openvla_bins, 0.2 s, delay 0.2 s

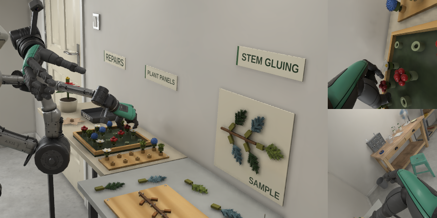R -216 -71 886, 87 45 -19, -37 35 -86, 96, tips 15 -12 123, 21 106 124, 4 106 125, -13 107 122, -28 104 102. L -157 78 1732, -5 61 79, -100 1 -7, 25, tips 15 -19 124, 15 -75 126, 6 -43 74, -10 -40 65, -21 -39 59. Base. Camera 1414, 3 -96 -28

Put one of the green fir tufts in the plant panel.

128 128 128 128 128 128 255 128 128 128 128 128 128 128 128 128 128 128 128 128 128 128 136 121 106 125 134 130 67 128 128 128 128 128 128 128 128 128 128 128 128 128 128 128 128 128 128
